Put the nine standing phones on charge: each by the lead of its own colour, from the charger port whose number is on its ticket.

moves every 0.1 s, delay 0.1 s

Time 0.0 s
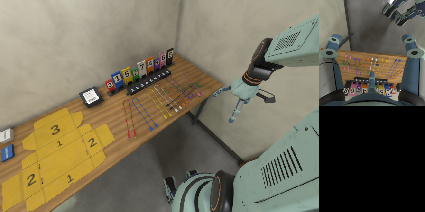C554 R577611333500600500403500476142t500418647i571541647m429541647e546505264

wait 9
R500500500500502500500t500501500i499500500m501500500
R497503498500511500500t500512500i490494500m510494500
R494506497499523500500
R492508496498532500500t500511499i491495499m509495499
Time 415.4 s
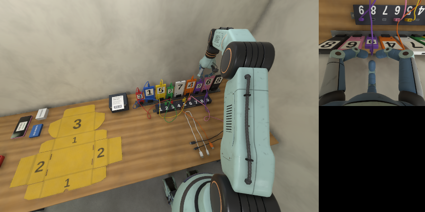C554 R569632407500600500404500528021t500482633i516509633m484510633e556547325

R504478455499513501500
R504486454498525501500t500497500i502501500m498501500
R504494459497536501500
R504500466497544501500t500498500
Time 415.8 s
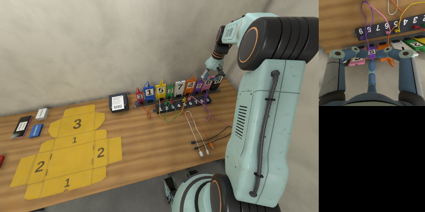C554 R570625388498600499419499559024t500479633i517510633m483510633e555530311

R503504470497547501500i501501500
R502505472496548501500
R503505474496548501500
R503505474496547501500
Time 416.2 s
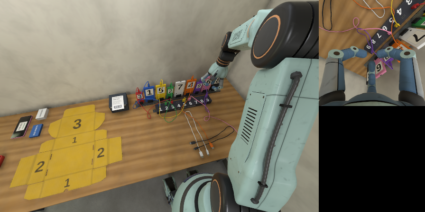C554 R572627374494600497486502599025t500479633i518510633m482511633e556524304

R502505474495547501500
R502505474495547500500
R503505474495548499500
R503505474494548500500
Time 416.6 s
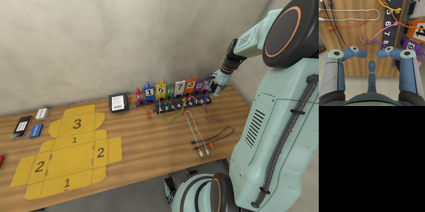C554 R573629363491599495554509584026t500479633i518511633m482511633e556520298

R503504475494547500500
R503505475494547499500
R502505474494547499500
R502505474494547499500
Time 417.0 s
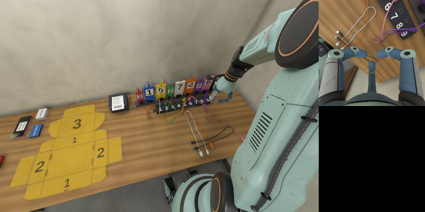C554 R574631353488599494592513536026t500479633i518511633m482511633e556517293

R502504475494548499500
R502504475493548498500
R503504474493547498500
R502505474493547499500
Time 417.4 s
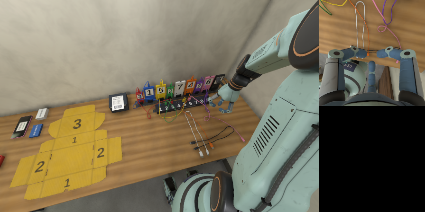C554 R575633342486599495593511465026t500479633i518511633m482511633e556513288

R502505475493547499500
R502505475493547498500
R503504475493547498500
R502505476492547498500
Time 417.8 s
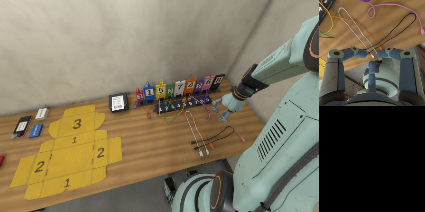C554 R575635331484599496548504412026t500479633i518511633m482511633e556511282

R502505476492546499500
R502504477493545499500
R502503481494537498500
R501503486495527499500
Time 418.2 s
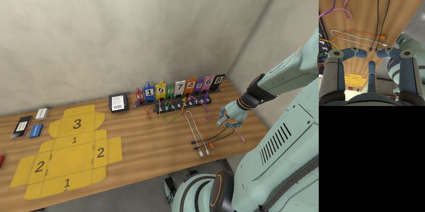C554 R576637321483599496485494401026t500479633i518511633m482511633e555509278

R501502493497514500500
hold
hold
R500500500500500499500
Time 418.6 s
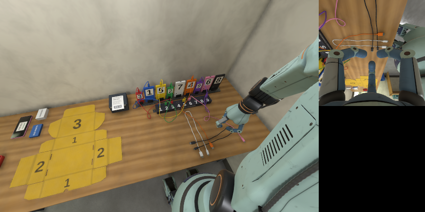C554 R576638319483598496473491404026t500479633i518511633m482511633e555509278

hold
R500500500500500500500
hold
B500504500
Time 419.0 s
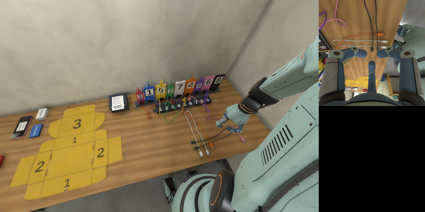C554 R577638319483598496473492404026t500479633i518511633m482511633e555509278

B500511500
B500518500
B500524500
B500528500
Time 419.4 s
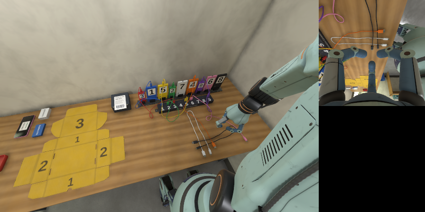C554 R577638319483598496473491404026t500479633i518511633m482511633e555509278

B500532501
B500533501
B499533500
B499530500
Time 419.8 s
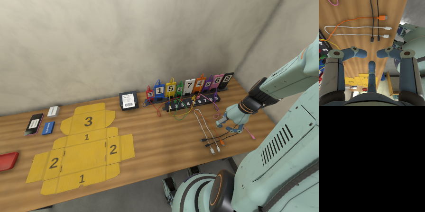C554 R577638319483599496473492404026t500479633i518511633m482511633e556509278

B500527500
R500500500 B500521500
B500515500
B500508500
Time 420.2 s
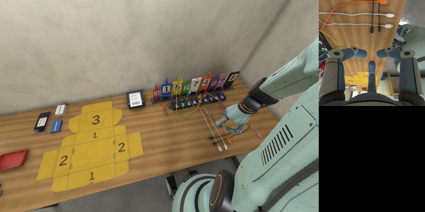C554 R577638319483599496473492404026t500479633i518511633m482511633e556509278

hold
hold
hold
hold
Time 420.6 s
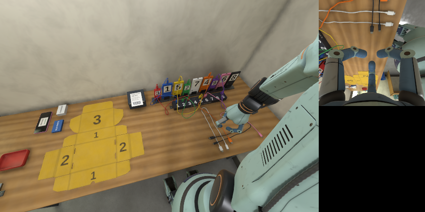C554 R576638319483598496473492404026t500479633i518511633m482511633e555509278

hold
R500513500500501501500
R501528500500501502500
R501538501501501502500
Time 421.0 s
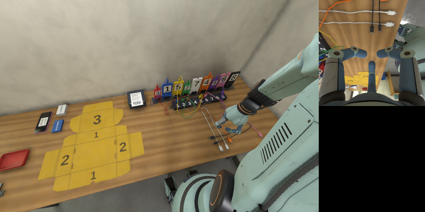C554 R577644319481598496472491404026t500479633i518511633m482511633e558511283

R501542501
R500544500500500499500
R500543500
R500538500500499498500
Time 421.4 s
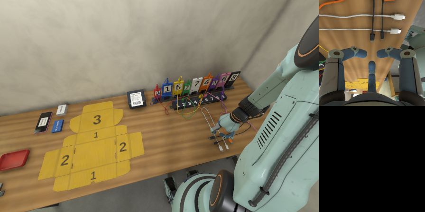C554 R577662320481598496472491404026t500479633i518511633m482511633e567521298

R500529500500499498500
R500515500
R500504500
hold
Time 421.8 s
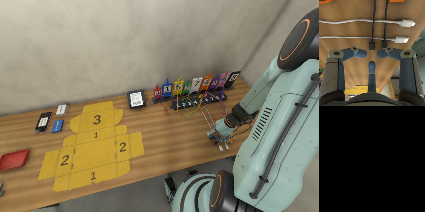C554 R577670320483598496473491404026t500479633i518511633m482511633e570526304

hold
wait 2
R500500501
hold
hold
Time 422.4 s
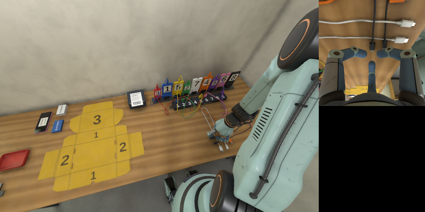C554 R577670320483598496473491404026t500479633i518511633m482511633e569526304

hold
R501509500500502500500
R502518500500503500500
R501520500500503500500
R501516500500502499500
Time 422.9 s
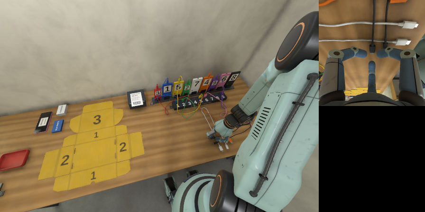C554 R577675320483598496470491405026t500479633i518511633m482511633e572531308

R500513499
R500510499t500505500i496497500m504497500
R499506500t500503499i498498499m503498498
R497504500t500504498i497498500m506497497
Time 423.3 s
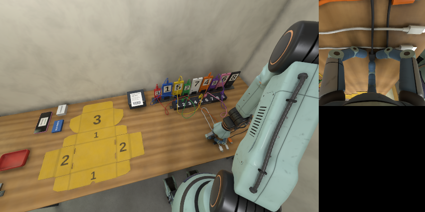C554 R577680320484599496469491405020t500481633i514508630m483510633e573534310

Ri498499499
Rt500503498i497499500m504498498
hold
Rm502498499
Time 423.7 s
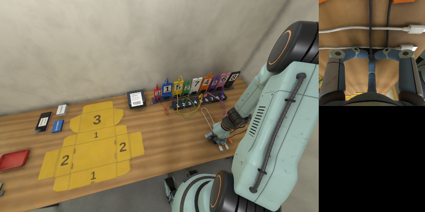C554 R577680320485599496469491405017t500482632i514508630m486508631e572534311

hold
hold
hold
hold
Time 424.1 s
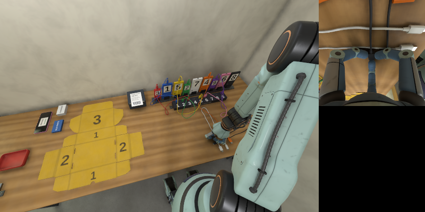C554 R577680320485599496469491405017t500482632i514508630m486508631e572534311

R499495500
R499486500501501502500i497498499m501499500
R499476501t500504499i496497498m502499500
R500468501501501502500i496496497
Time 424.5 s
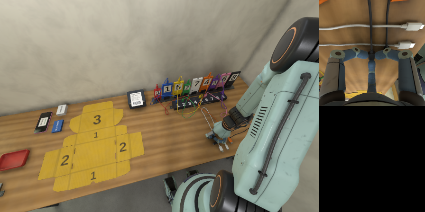C554 R576672320483598497468491406016t500483632i513509631m487508631e571529306

R501458503502497501500
R503452506503491500500
R507457514506479500500
R511469523510467499500i495495496
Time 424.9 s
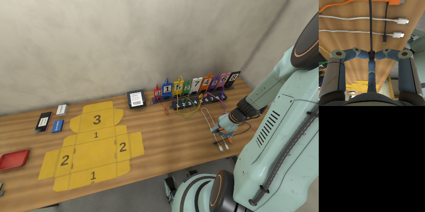C554 R579654325483599501490499401016t500483632i513509631m487508632e564517293

R514481528512461498500
R514489529512459498500
R513492529512459497500
R513493529513459496500
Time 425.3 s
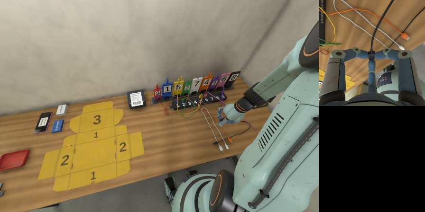C554 R584649336484598507542513410016t500483632i513509631m487508632e564517291

R513493528513459496500
R513493528513459495500
R513493528513459494500
R513493529513459493500m501500500
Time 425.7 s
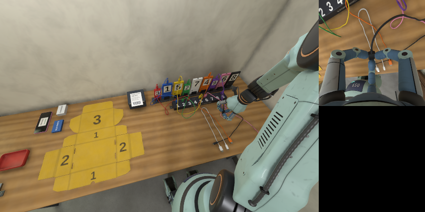C554 R589646348484597516587521455016t500483632i513509631m487508632e566519294

R514493529512459492500
R514493528512460491500
R513494528513459490500
R513493528513459489500
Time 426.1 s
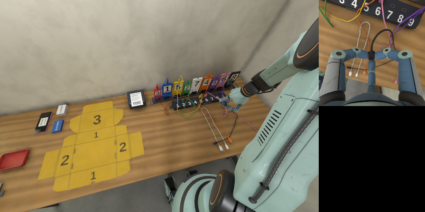C554 R595643361485596524598512516016t500483632i513509631m487508632e569521297

R513493528513459488500
R513493528512460488500
R513493528512460487500
R513493528512460486500
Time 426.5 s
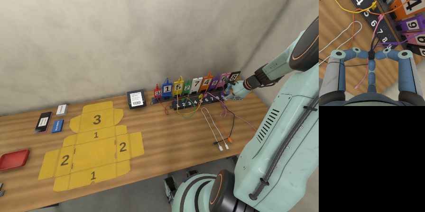C554 R601640373485594532571488570016t500483632i513509631m487508632e572525301

R513493528513460485500
R514493529513460484500
R514493528513462483500
R513493528512462482500
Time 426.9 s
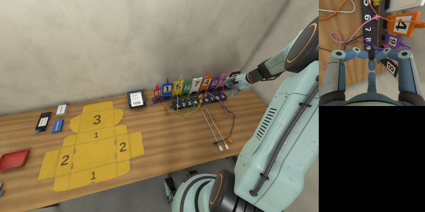C554 R608636387486590541507460591016t500483632i513509631m487508632e575529304

R513494528512461481500
R513494528513461481500
R513493528513463480500
R513493528513463479500
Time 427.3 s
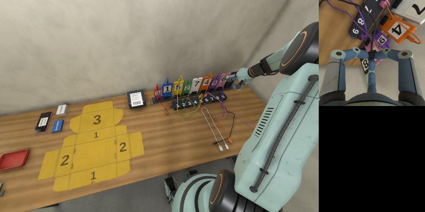C554 R613633398486587548453452574016t500483632i513509631m487508632e579534308

R513493529513463478500
R512495530513464477500
R508501534511470480500
R503508536508478485500
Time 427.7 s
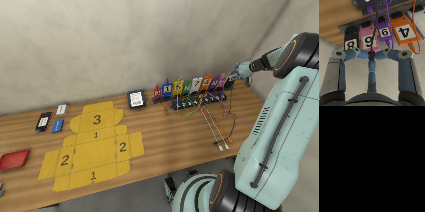C554 R617632412486582555412465530016t500483632i513509631m487508632e583542314

R498514533505487491500
R495515526
R496510515t500502499i496495497m501501500
Ri497496497m500501500
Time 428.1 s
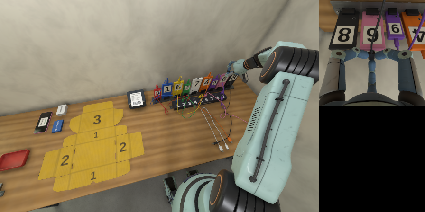C554 R616637423486581556406471518016t500483632i513509631m487508632e584552320

hold
R500500500t500501500i498497499m501499499
hold
R499501500499500500500i498497498
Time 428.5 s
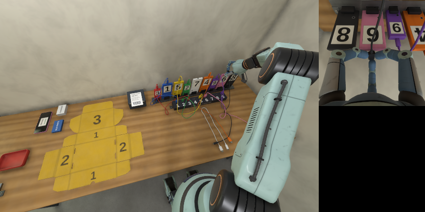C554 R616637423486581557406471519016t500483633i513508632m487508632e584552320

R499503500492500499500t500502499i497497497
R499505499484499497500i496496496m502498498
R500506499485500496500t500503498m503498498
R501506499491501497500i495496496
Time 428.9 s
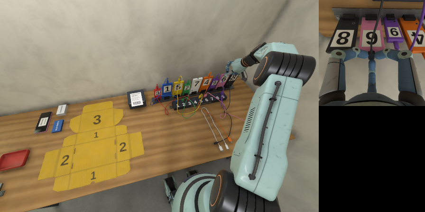C554 R616639423489590541405478523016t500483632i513508631m487508632e584558323

R500505499t500504498m504498497
R500505499499500499500t500503499i496496497m503498498
R500505499t500501500i499498500m501499500
R500505498500500501500t500499500i502500500m499501500
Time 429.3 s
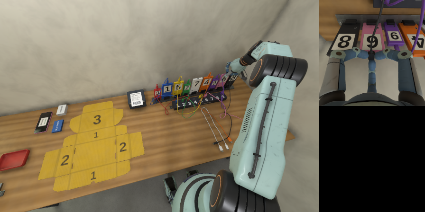C554 R616640423491591540405480524016t500483632i512509631m487508631e583559325

R500505498505499503500t500497500i503501501m498502501
R500506498510498505500i503501500
R500505499516499505500
R500505500519501504500t500502500i501500501m500500501
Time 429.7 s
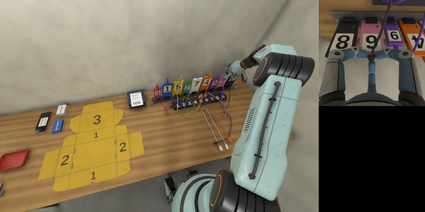C554 R616641423484582555406470518022t500480632i515510631m484510632e585556322

R501503500519502503500t500502500m501499501
R501502500516502503500t500506500i497498501m499500501
R502501500510501502500
R501500501t500501499i499499499m502499499
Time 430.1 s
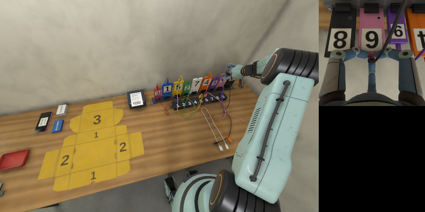C554 R616642423482570570408464513017t500485632i513508632m483510632e586552319

R500499501t500501498i498498497m505497497
R499499502
R500499501t500503499i497498498m505497498
R500498501i496498498
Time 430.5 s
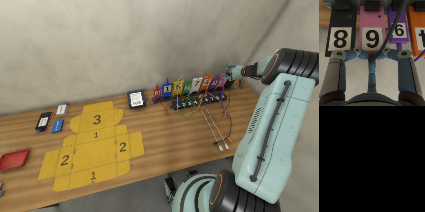C554 R616641423482570570408464513014t500485631i513507630m486508631e586552319

Rt500503499m504497498
Rt500503499i496498499m505497498
Ri497499499m504497498
Rt500503499i497498499m505497497
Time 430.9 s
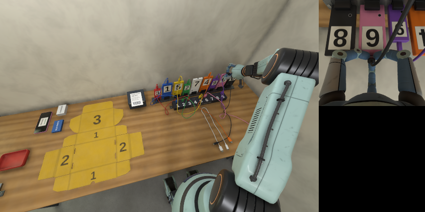C554 R616641423482570570408464513011t500486631i511506630m488507631e586552319

Ri496498499
hold
hold
hold
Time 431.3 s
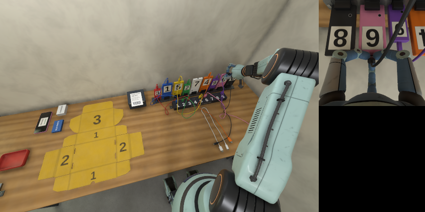C554 R616641423482570570408464513010t500487631i511506631m488507631e586552319

R500494499
R501487495t500505498i494497497m507496495
R504481482i494497496m508495495
R507481469498499501500t500505498i493496496m509495494
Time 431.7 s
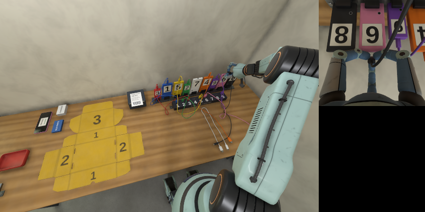C554 R617636420482570570408464513009t500488631i510506631m488507631e585547316

R506489466489494503500t500505497i493496495m509494493
R502500471480489505500t500506497i492495495m510494492
R500510479472490502500t500507496i491495494m512493491
R498515484466493496500i490495493m512493490
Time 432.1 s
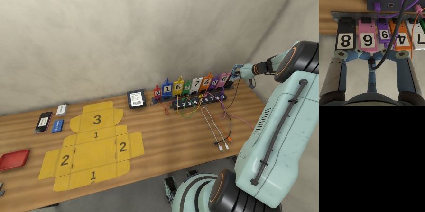C554 R618635407472583548408463512008t500488631i510505630m488507631e588547314

R495518488463497489500t500507496
R493521490464501483500
R486529493470504480500i491495494
R478536496477506481500
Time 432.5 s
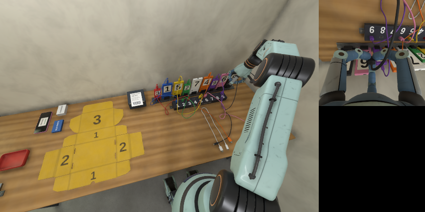C554 R615645401492600501403492524008t500488630i510505630m488507631e582561325

R474538499487504488500
R475536501t500505497i493496495m511494491
R479530501t500505498i493496497m508495495
R483524500
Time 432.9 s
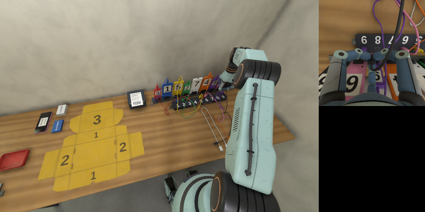C554 R604661401502599490404505528008t500488631i510505630m488507632e575568331

R490514500i493496496
Rt500506497m509495494
Ri493498496m510494493
R500500500
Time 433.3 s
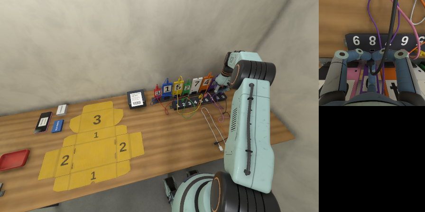C554 R602663401502599490404505528006t500490631i509503630m488507632e574569332

Rt500505497
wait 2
R499499501500505500500
R497497504500514500500
R496497505500519500500
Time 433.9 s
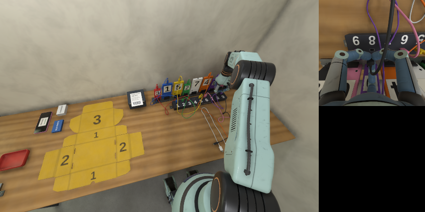C554 R602663401501599490407505537006t500490631i509503630m488507632e574569332

R495500505500521499500
R496501505500515500500t500507496i491498495m511493492
R498501504499507500500i490497494m513493491
Rt500509494i488496492m514492489
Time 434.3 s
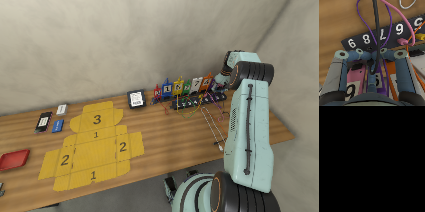C554 R600662402499600490417505555006t500490632i509502631m489507633e574570333

hold
Rt500510494
hold
R500502501499500500500
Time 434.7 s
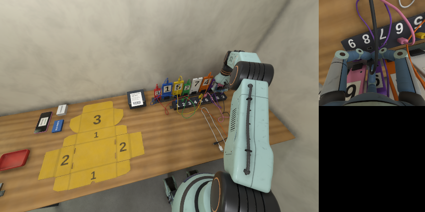C554 R600662402500600490417505556005t500490632i509502631m489507633e574570333

R501503498
R501506496499502500500
R501508496499503500500t500508495i489497493m513492490
R501505498t500506496i491498495m511493492
